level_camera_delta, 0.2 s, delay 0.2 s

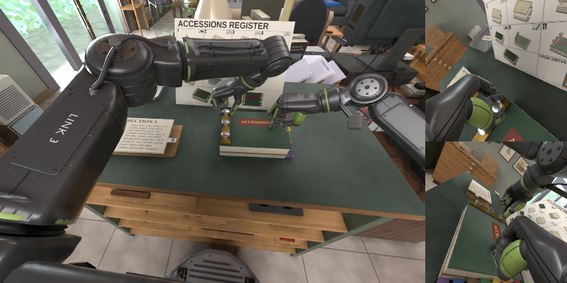R 184 360 379, -34 93 11, -89 -36 30, 0, tips 21 44 80, 17 48 125, 6 44 75, -10 40 66, -20 34 61. L 45 350 441, 0 100 1, 88 0 -47, 15, tips 16 -32 124, 24 -61 125, 5 -63 125, -10 -43 56, -22 -42 51. Base. Head 7 49. Camera 429, 0 75 66, 100 0 0

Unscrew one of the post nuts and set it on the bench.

R500512499499500498500t500500500i500500500m500499499r500500500l500500500 L498500498500561501510t499505500i500495500m500496500r500500500l500500500 B500500500
